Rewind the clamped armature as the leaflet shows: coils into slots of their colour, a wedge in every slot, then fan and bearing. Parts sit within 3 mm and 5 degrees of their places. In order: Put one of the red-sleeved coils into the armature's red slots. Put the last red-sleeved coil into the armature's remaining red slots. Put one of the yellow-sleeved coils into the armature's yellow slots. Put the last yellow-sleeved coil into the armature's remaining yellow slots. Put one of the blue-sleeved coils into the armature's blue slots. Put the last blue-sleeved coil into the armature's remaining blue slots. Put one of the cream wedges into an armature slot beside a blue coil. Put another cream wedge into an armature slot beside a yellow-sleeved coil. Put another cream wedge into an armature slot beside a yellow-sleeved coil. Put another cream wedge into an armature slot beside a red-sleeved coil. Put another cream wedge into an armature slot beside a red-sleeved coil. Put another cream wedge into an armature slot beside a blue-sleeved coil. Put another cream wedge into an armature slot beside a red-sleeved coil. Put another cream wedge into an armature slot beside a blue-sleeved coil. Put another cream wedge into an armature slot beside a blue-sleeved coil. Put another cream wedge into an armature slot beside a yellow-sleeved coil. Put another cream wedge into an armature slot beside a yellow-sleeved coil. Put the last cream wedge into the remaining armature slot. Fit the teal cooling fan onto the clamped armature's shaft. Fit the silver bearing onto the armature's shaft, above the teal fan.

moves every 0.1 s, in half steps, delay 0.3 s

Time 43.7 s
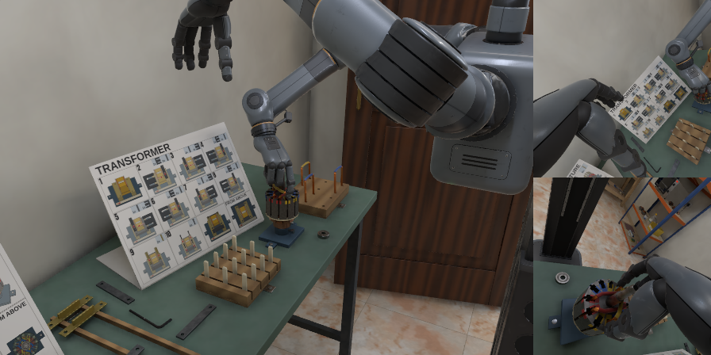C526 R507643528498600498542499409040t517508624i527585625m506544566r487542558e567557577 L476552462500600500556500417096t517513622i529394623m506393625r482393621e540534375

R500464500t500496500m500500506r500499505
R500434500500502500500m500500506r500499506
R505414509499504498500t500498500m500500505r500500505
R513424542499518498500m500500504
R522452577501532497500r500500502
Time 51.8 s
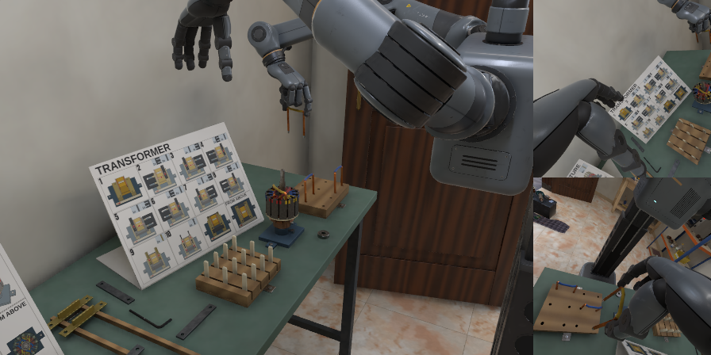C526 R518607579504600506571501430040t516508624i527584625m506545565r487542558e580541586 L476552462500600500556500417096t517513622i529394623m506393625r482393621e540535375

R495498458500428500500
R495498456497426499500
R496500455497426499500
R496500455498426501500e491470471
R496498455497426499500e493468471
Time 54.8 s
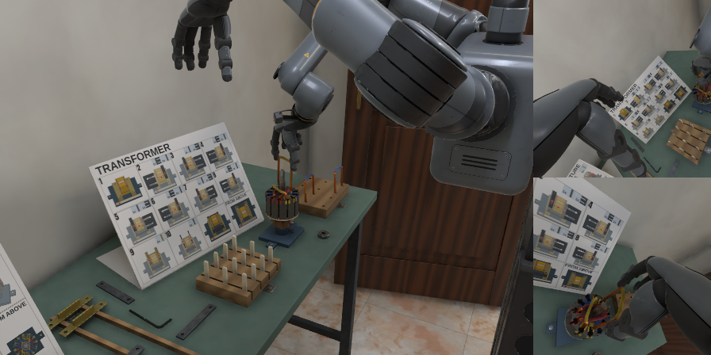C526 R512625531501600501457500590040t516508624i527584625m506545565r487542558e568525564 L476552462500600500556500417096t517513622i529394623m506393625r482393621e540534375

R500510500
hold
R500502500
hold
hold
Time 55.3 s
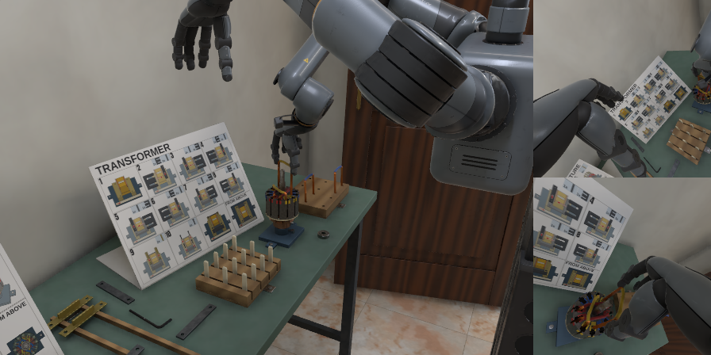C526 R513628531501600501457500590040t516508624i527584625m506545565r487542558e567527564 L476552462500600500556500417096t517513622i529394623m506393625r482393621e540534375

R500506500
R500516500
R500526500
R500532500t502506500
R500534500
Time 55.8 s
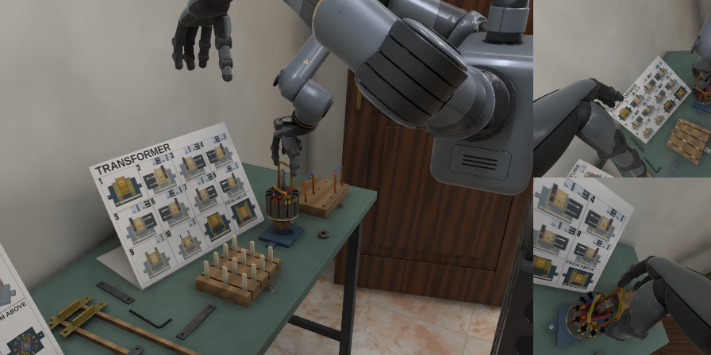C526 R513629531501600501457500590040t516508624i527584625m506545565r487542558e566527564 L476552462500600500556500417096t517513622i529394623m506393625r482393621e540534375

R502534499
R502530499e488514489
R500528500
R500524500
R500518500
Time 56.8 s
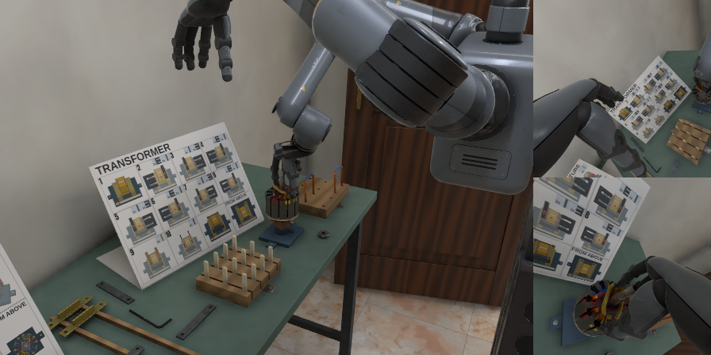C526 R513643531501600501457500590039t517508624i527584625m506545565r487542558e561536561 L476552462500600500556500417096t517513622i529394623m506393625r482393621e540534375

Rt500503500i500497500
Rt500499500i500499500
Ri500501500
Rt500498500i500502500
Rt500498500i500503500
R500496500t500497500i500503500
R500482500t500496500i500504500m500499504r500499504
R503462501m500500506r500499505
R503430503500506500500t500497500i500503500m500500506r500499506
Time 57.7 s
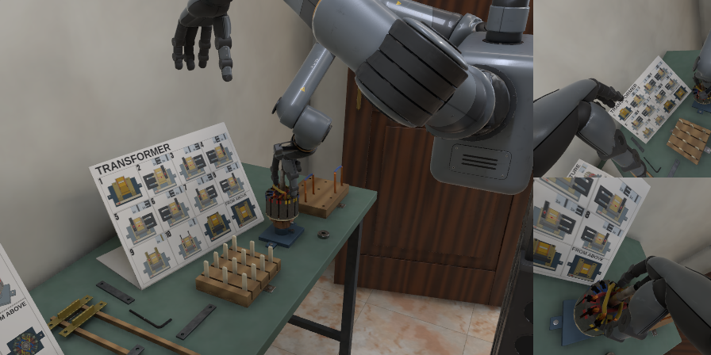C526 R512644531501600501457500590043t517506624i527586625m506545565r487542558e561536561 L476552462500600500556500417096t517513622i529394623m506393625r482393621e540534375

R506410506500516500500m500500506r500499505
R514428519500542500500
R523458533498568501500
R525482540498582501500m500500501r500500501
R528494542500586500500e499514509
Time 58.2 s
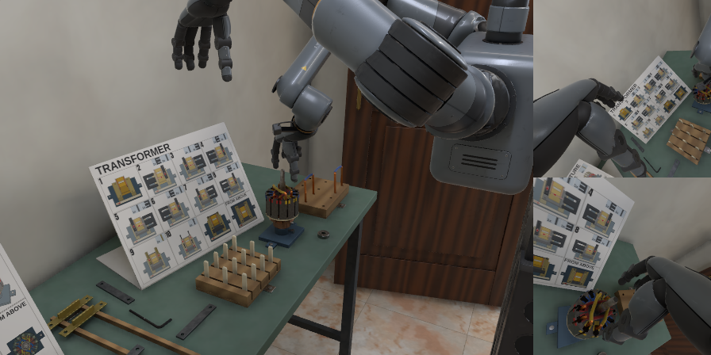C526 R513630532501600501462499593049t517502624i528591626m506544572r487540565e566528563 L476552462500600500556500417096t517513622i529394623m506393625r482393621e540534375

R528498542500586500500
R527500540501584502500
R529502539502584499500
R530502541502586499500
R528502542501584502500
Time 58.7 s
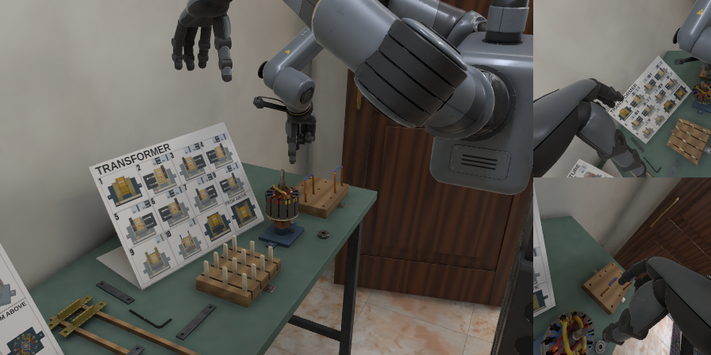C526 R520623542500600500534500594050t517501624i528591626m506544575r487540567e567529567 L476553462500600500556500417096t517513622i529394623m506393625r482393621e540534375

R527502540501584502500
R529500539500584500500e529514539
R529500539500584500500e536510541
R529500539500582500500e541512546
R527500540500584500500e550510547
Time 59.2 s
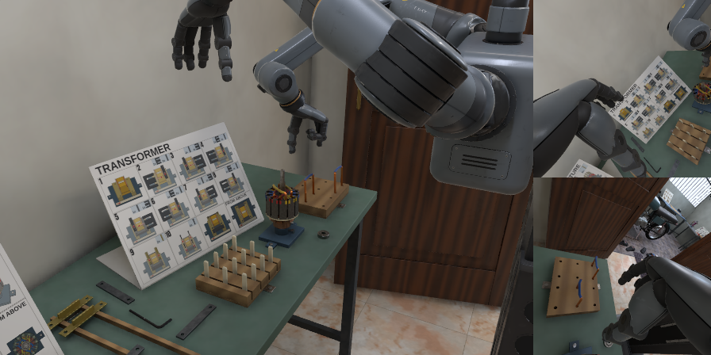C526 R527623552499600502592500539050t517501624i528591626m506544575r487540567e572536577 L476552462500600500556500417096t517513622i529394623m506393625r482393621e540534375

R528502542502584499500
R527502540502582499500
R529500539500584500500
R529500539500584500500
R529502539500584500500
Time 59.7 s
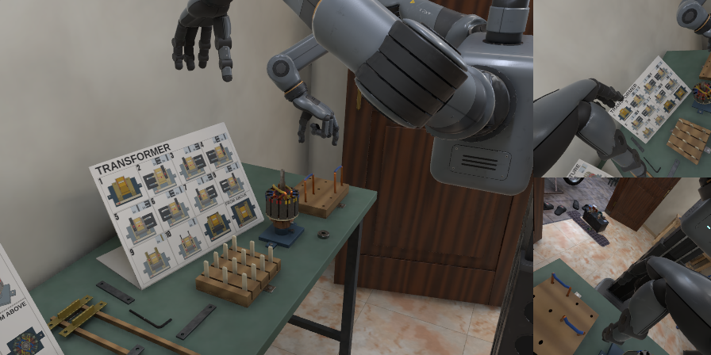C526 R535623563501600503592500461050t517501624i528591626m506544575r487540567e584538589 L476553462500600500556500417096t517513622i529394623m506393625r482393621e540535375

R527504540500582500500e582496527
R527506540499584498500e586494521
R527510540499584498500
R529516539500582500500
R529522539500580500500
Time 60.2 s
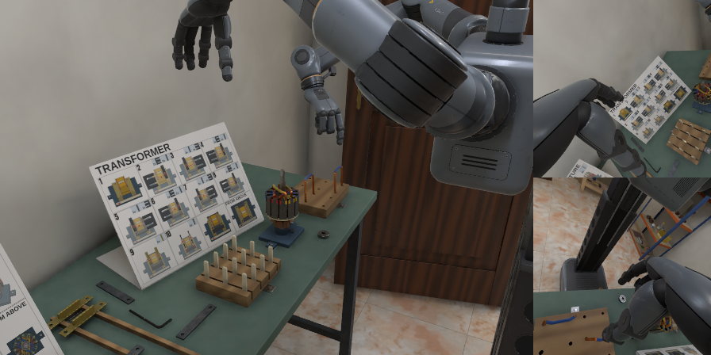C526 R543624574504600502535500406050t517501624i528591626m506544575r487540567e606539599 L476552462500600500556500417096t517513622i529394623m506393625r482393621e540534375

R526542536500576500500
R522564531500566500500
R514586519500540500500
R504598507
R498590501
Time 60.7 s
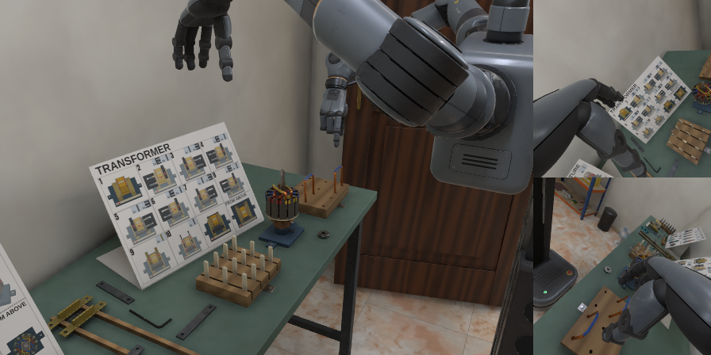C526 R551632586506600498452500412050t517501624i528591626m506544575r487540567e632541601 L476552462500600500556500417096t517513622i529394623m506393625r482393621e540534375

R497572499
R499546498
R501526497
R502510499
R500504500
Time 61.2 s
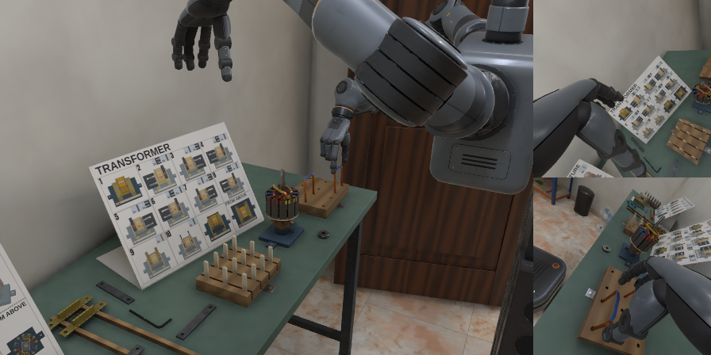C526 R552653587506600496443500418050t517501624i528591626m506544575r487540567e626549603 L476553462500600500556500417096t517513622i529394623m506393625r482393621e540534375

hold
hold
R498496501t500501500
R498494501500502500500t500507500i499494500
Rt500511500i499491500
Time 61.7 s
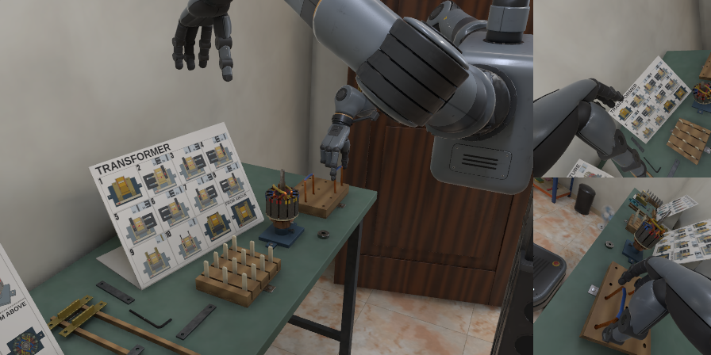C526 R552657587505600497443500418050t517501624i528591626m506544575r487540567e625551603 L476552462500600500556500417096t517513622i529394623m506393625r482393621e540534375

Rt500510500i499491500
Rt500499500i500501500
Rt501502500i500498500m500500498r500500498
Rt501504500i500497500m500500497r500500497
Rt500505500i500496500m500500497r500500497
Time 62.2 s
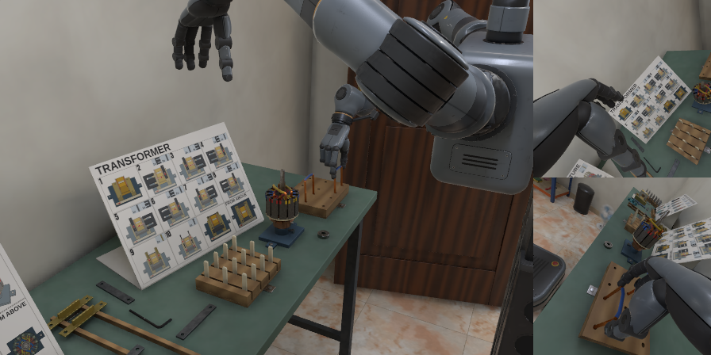C526 R551656587505600497442500418039t517508624i527585626m506544575r487540567e625550603 L476552462500600500556500417096t517513622i529394623m506393625r482393621e540534375

Rt500505500i500495500m500500497r500500497
Rm500500497r500500497
R500498500m500500497r500500497
R500488500m500500497r500500497
R498472501m500500497r500501498
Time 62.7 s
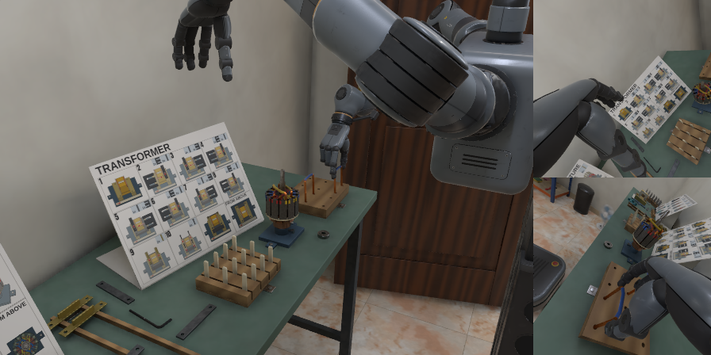C526 R551656587505600497442500418039t517509624i527585626m506544571r487540563e625550603 L476552462500600500556500417096t517513622i529394623m506393625r482393621e540534375

R496448501m500500497r500501498
R496426501
R494404502
R492388502498498501500
R488380495498492501500
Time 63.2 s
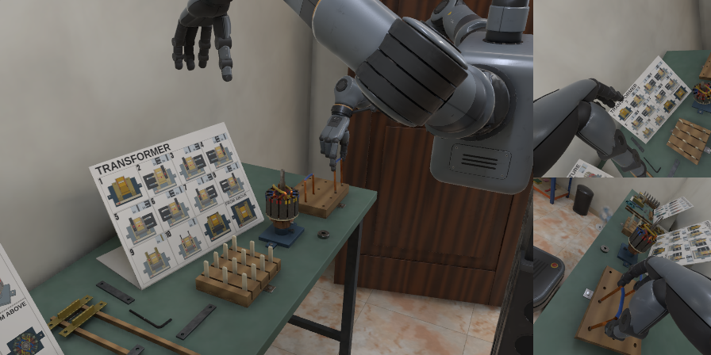C526 R551648588505600497442500418039t516509624i527585626m506544566r487541559e627547603 L476552462500600500556500417096t517513622i529394623m506393625r482393621e540534375

R485386486499484498500
R474398470499470498500
R465414454500454500500
R459440442500442500500e424480498
R455462435500436500500e408482495
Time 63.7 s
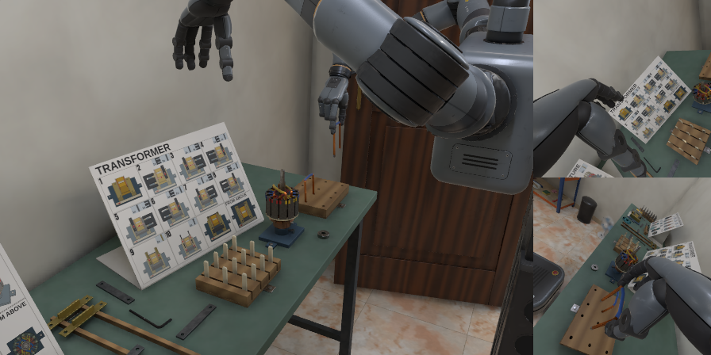C526 R548617586505600497450500413039t516509624i527585626m506544565r487541558e635539600 L476552462500600500556500417096t517513622i529394623m506393625r482393621e540534375

R455480430501434502500e401490491
R457492428499434503500e397496484
R459498429498434501500
R457500430501434502500
R457500430501432502500
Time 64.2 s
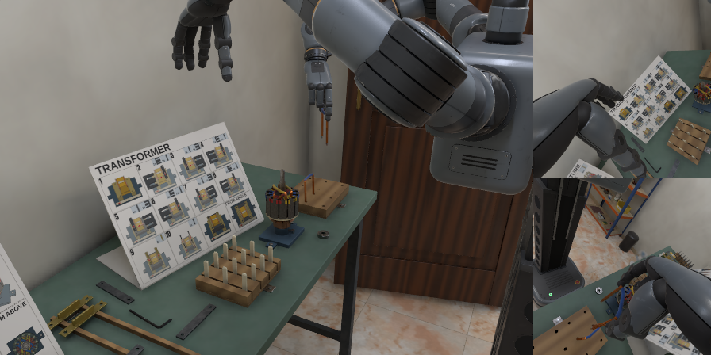C526 R535605567504600500511500401039t516509624i527585626m506544565r487541558e610534598 L476552462500600500556500417096t517513622i529394623m506393625r482393621e540534375

R457498430499434503500
R457498430499434503500
R459500429499432503500
R460500431498434501500e416506426
R460504431500436500500e425504419
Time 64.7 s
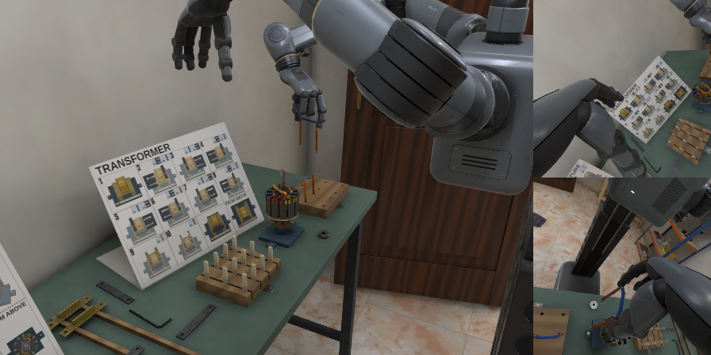C526 R525605550502600501564500423039t516509624i527585626m506544565r487541558e588536590 L476552462500600500556500417096t517513622i529394623m506393625r482393621e540534375

R460518433501436502500
R462536438499440503500
R474558456498458501500
R487572477500478500500
R496560495501492502500
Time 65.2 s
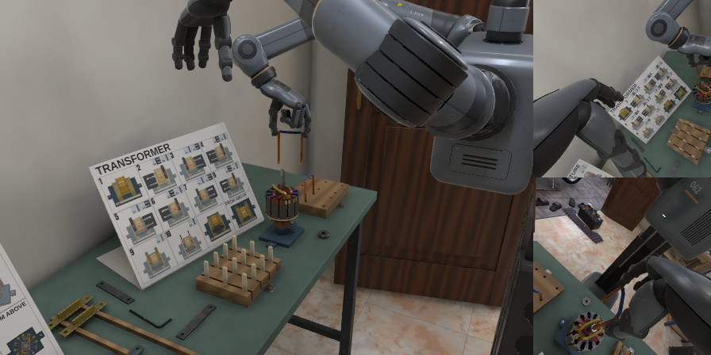C526 R513608531501600500597499476039t516509624i527585626m506544565r487541558e565539570 L476552462500600500556500417096t517513622i529394623m506393625r482393621e540534375

R499536503
R501516502
R502504499
hold
hold
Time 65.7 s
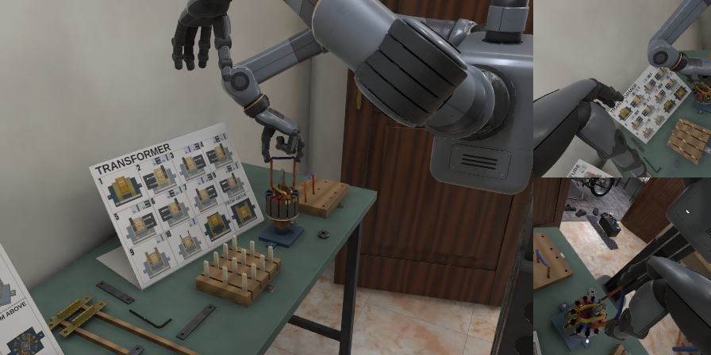C526 R510622526501600499600499492039t516509624i527585626m506544565r487541558e558548560 L476552462500600500556500417096t517513622i529394623m506393625r482393621e540534375

R499502503498502501500
R499504503497504499500
R499506503
R500508500
R500510500
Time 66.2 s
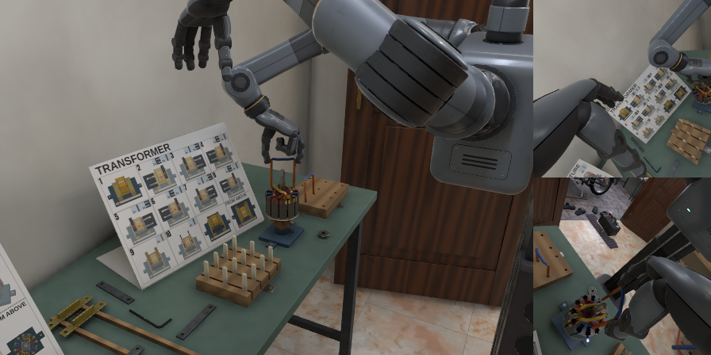C526 R510623526500600498600500490039t516509624i527585626m506544565r487541558e558548561 L476552462500600500556500417096t517513622i529394623m506393625r482393621e540534375

R500510500
R500510500
R502510499
hold
hold
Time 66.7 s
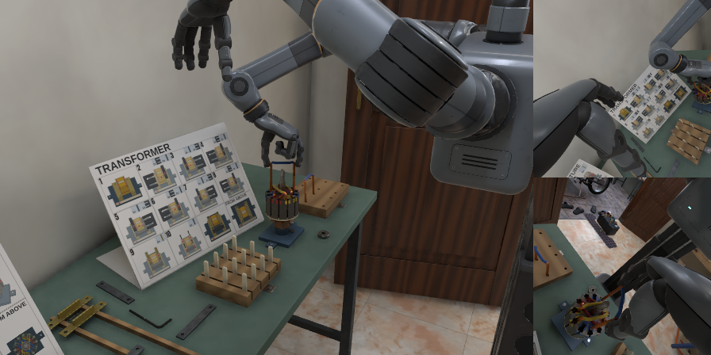C526 R510625526501600498599499490039t516509624i527585626m506544565r487541558e558550560 L476552462500600500556500417096t517513622i529394623m506393625r482393621e540534375

hold
R501508502
R501516502
R500526500
R500532500
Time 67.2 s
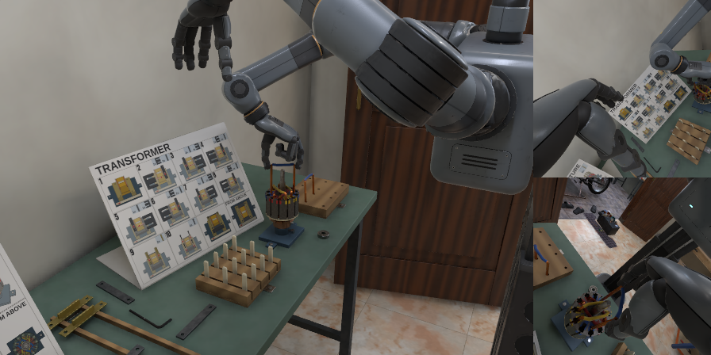C526 R510627526501600498599499490039t516509624i527585626m506544565r487541558e558551560 L476552462500600500556500417096t517513622i529394623m506393625r482393621e540534375

R500536500
R500536500
R500532500
R500528500
R500522500
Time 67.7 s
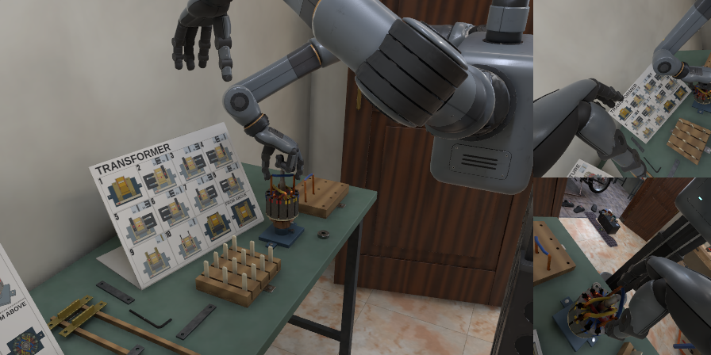C526 R510635526501600498599499490039t516509624i527585626m506544565r487541558e557555559 L476552462500600500556500417096t517513622i529394623m506393625r482393621e540534375

R500518500
R502512499
R502506499
R500502500t502505500m500501500r500501500
hold
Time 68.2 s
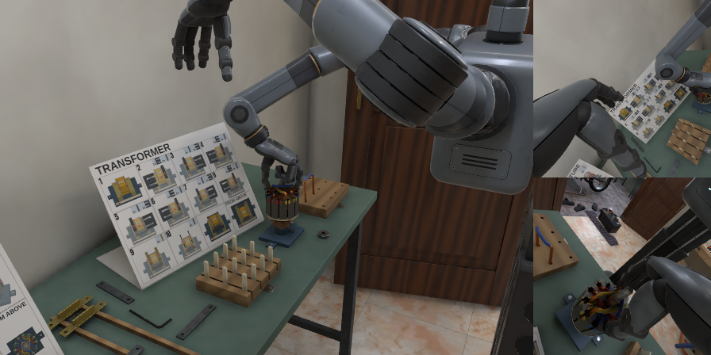C526 R510642526501600498599499490039t516509624i527585626m506544565r487541558e556560558 L476552462500600500556500417096t517513622i529394623m506393625r482393621e540534375

hold
Rt500504500
Rt500501500i500499500
Rt500499500i500501500
Rt500499500i500501500
Rt500498500i500502500
R500496500t500497500i500503500
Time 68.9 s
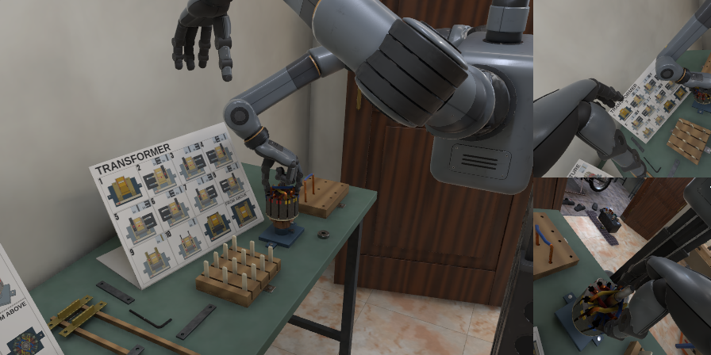C526 R510642526501600498599499490041t517508624i527586625m506545565r487542558e556561557 L476552462500600500556500417096t517513622i529394623m506393625r482393621e540534375

R500482500t500497500i500503500
R503462501t500496500m500499504r500499504
R504434505500506500500t500496500i500502500m500499507r500499505e510452520
R506414513500518500500m500499507r500499506
R514430531500542500500m500500505r500499504
R522462550502564499500r500499503
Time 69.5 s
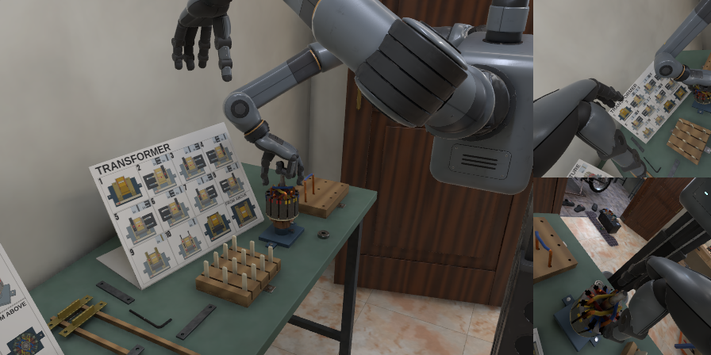C526 R510636527501600498599499489046t517504624i527590626m506544568r487541561e557558559 L476553462500600500556500417096t517513622i529394623m506393625r482393621e540534375

R525488561502576499500m500500502
R524496564501580497500m500500501r500500501
R523500562501580497500
R525502561501578497500e576486569
R527500559501578497500
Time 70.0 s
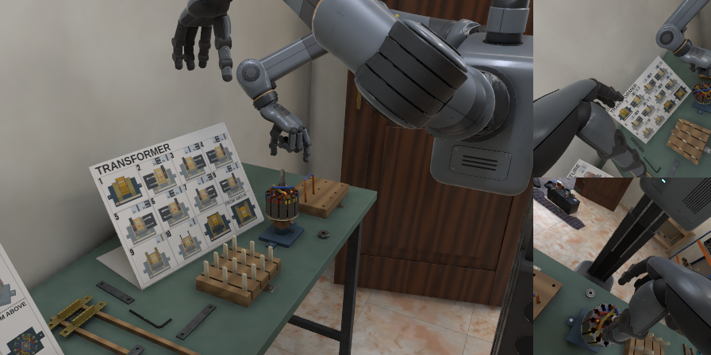C526 R515623538500600500581500441049t517502624i528591626m506544574r487540566e567548575 L476552462500600500556500417096t517513622i529394623m506393625r482393621e540535375

R525500559501578497500
R525504561499578498500
R525508561499578498500
R525514561499578498500
R525524559499574498500
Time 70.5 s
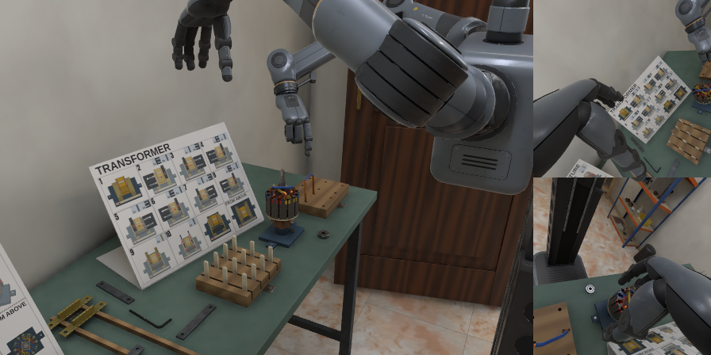C526 R521623555503600501518500402049t517501624i528591626m506544575r487540566e588545593 L476552462500600500556500417096t517513622i529394623m506393625r482393621e540534375

R522548552499568498500
R517572543499554498500e535516510
R510590526500530500500
R502598508500510500500
R500590500
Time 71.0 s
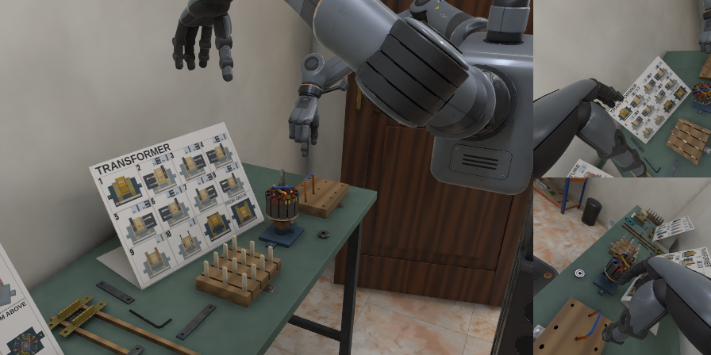C526 R528632570505600497450500413049t517501624i528591626m506544575r487540566e611544601 L476552462500600500556500417096t517513622i529394623m506393625r482393621e540534375

R499568498
R499544498
R502526499
R502512499
hold
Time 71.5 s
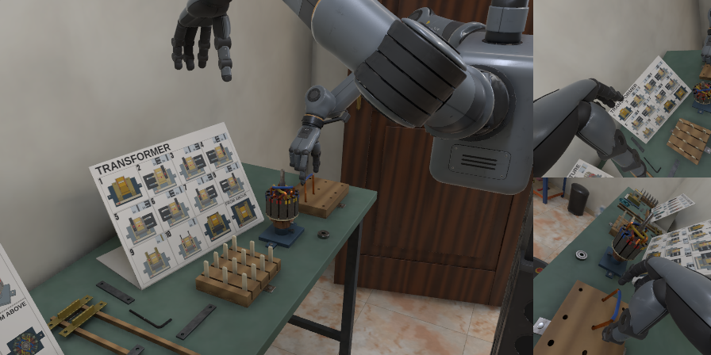C526 R528654572506600496443500418049t517501624i528591626m506544575r487540566e608555602 L476553462500600500556500417096t517513622i529394623m506393625r482393621e540534375

hold
hold
R500496500t500504500i500497500
Rt500510500i499492500
R500498500t500510500i499491500
Rt500499500i500502500
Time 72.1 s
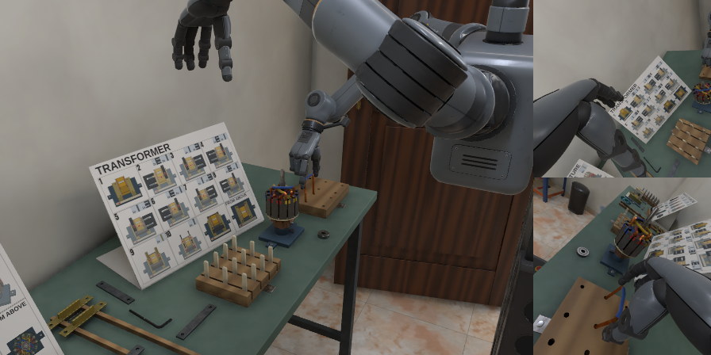C526 R528657572505600497443500418049t517501624i528591626m506544575r487540566e607557602 L476552462500600500556500417096t517513622i529394623m506393625r482393621e540534375

Rt500501500i500499500m500500499r500500499
Rt500504500i500496500m500500497r500500497
hold
Rt500505500m500500497r500500497
Ri500495500m500500497r500500497
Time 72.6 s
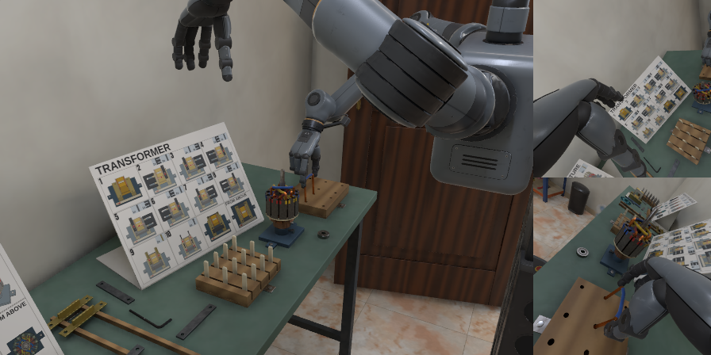C526 R528656572505600497443500418042t517507624i527587626m506544574r487540566e607557602 L476552462500600500556500417096t517513622i529394623m506393625r482393621e540534375

Rm500500497r500500497
R500496500m500500497r500500497
R500488500t501505500m500500497r500501498
R498474501m500500497r500501498
R498450501m500501498
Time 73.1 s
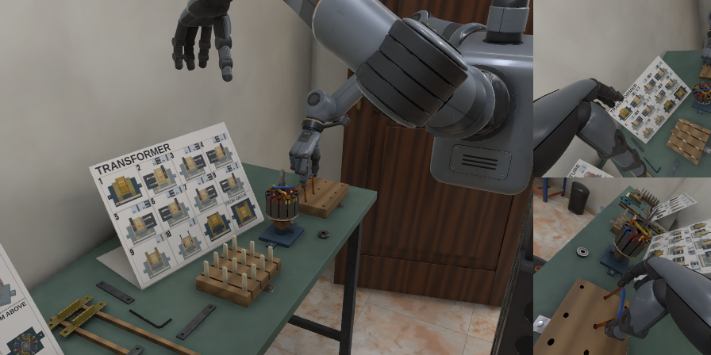C526 R528656572505600497443500418039t516509624i527585626m506544569r487540561e607557602 L476552462500600500556500417096t517513622i529394623m506393625r482393621e540534375

R498426501498500501500
R494402502
R494390500500496500500
R492388496500480500500
R491400492500460500500e482464489
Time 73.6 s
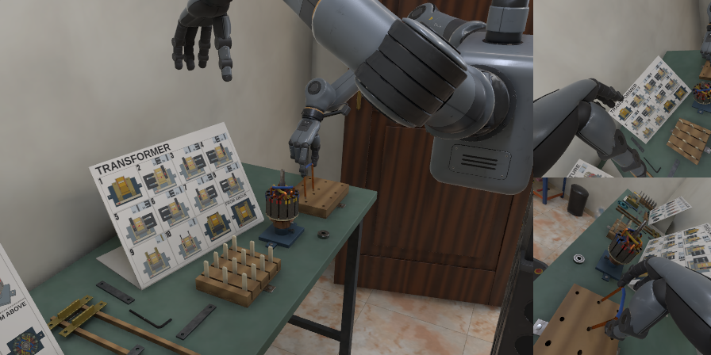C526 R528645573505600496443500418039t517509624i527585626m506544566r487541558e610551602 L476552462500600500556500417096t517513622i529394623m506393625r482393621e540534375

R488420487499442498500
R486440481499430498500
R487460479499426498500
R489468478500424500500
R489474478500424500500
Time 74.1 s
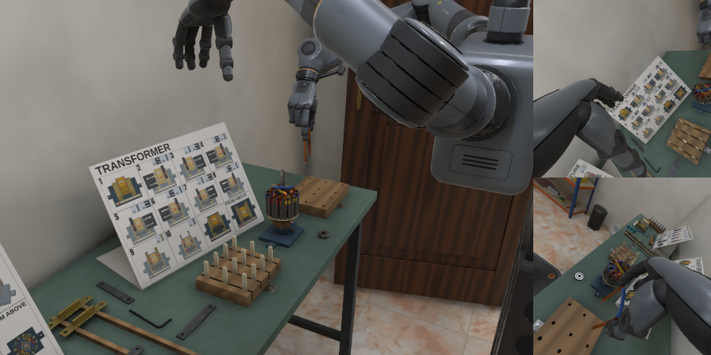C526 R526618571505600498467500405039t517509624i527585626m506545565r487541558e610540600 L476552462500600500556500417096t517513622i529394623m506393625r482393621e540534375

R491480478500424500500
R491484478500424500500e432496463
R491486478502422499500e434490458
R491488478502422499500
R491490478500424500500
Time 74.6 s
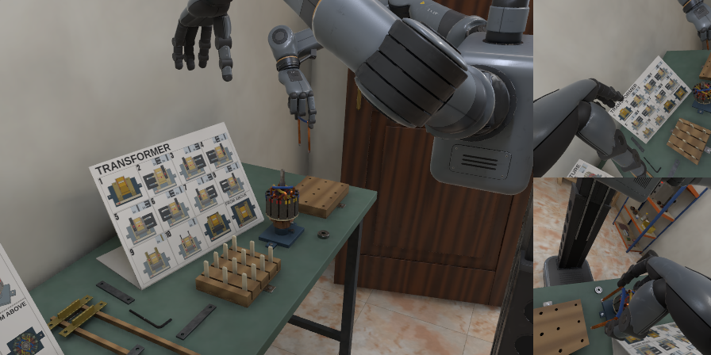C526 R523609566504600501537500407039t517509624i527585626m506545565r487541558e592540594 L476552462500600500556500417096t517513622i529394623m506393625r482393621e540534375

R491492478500424500500
R492494480500424500500
R492494480499424498500
R493496477499424498500
R493496477500426500500e481474466
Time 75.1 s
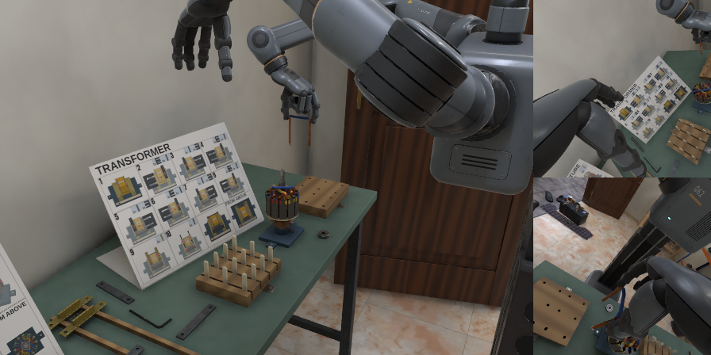C526 R521606560501600504590500456039t517509624i527585626m506545565r487541558e577538583 L476552462500600500556500417096t517513622i529394623m506393625r482393621e540534375

R493498479501426502500e486456462
R493498479500424500500e491456465
R493498479500424500500
R492498480500426500500
R492498480500424500500
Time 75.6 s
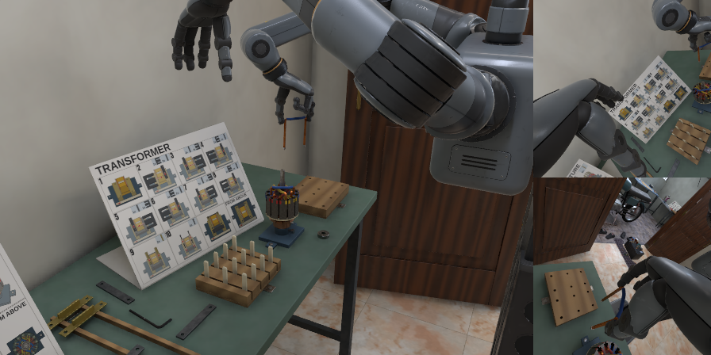C526 R518606555499600503596500527039t517509624i527585626m506545565r487541558e571532574 L476552462500600500556500417096t517513622i529394623m506393625r482393621e540534375

R494500481499426498500
R492498480500426500500
R492498480500426500500
R493498479500424500500e522474504
R493500479500424500500e525482513
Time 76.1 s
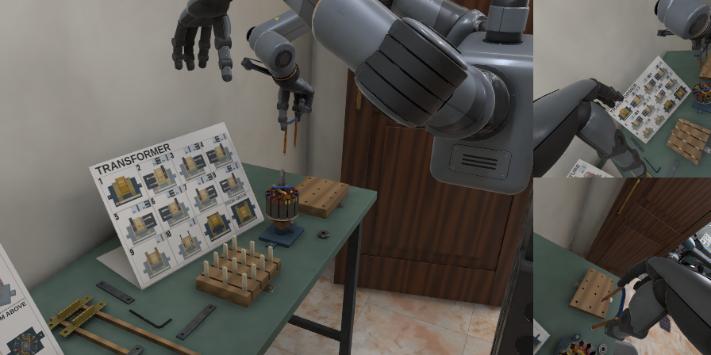C526 R516606549498600501554500584039t517509624i527585626m506545565r487541558e572525570 L476552462500600500556500417096t517513622i529394623m506393625r482393621e540534375

R494500481499426498500e526492523
R492502481499426498500
R492504481500426500500
R493506479500426500500
R493506479500424500500
